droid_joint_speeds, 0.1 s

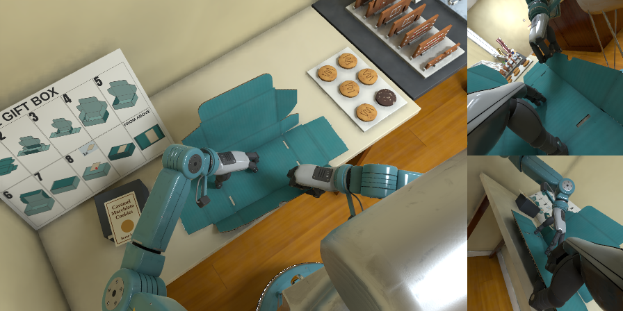R joints 9 34 -46 138 5 -61 24, 348 -56 28, 22 18 -96, 75 59 28, 5, tips 17 19 108, 20 35 72, 6 44 74. L joints 52 29 -56 94 77 -70 -45, 453 62 16, 2 -1 -100, 3 100 -1, 91, tips 15 5 124, 21 -99 126, 2 -102 125. Torso joints 293. Base. Camera 130 179 900, 39 -14 -91, -47 -88 -6

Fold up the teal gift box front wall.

[0.48, -0.15, 0.08, -0.16, 0.51, -0.50, -0.07, 0.97, 0.000, 0.000, 0.000, 0.000, 0.000, 0.000, 0.000, 0.000, 0.000, 0.00, 0.00, 0.00, 0.00, 0.00, 0.00, 0.00, 0.04, 0.000, 0.000, 0.000, 0.000, 0.000, 0.000, 0.008, 0.011, 0.000, 0.000, 0.000, 0.000, 0.00]
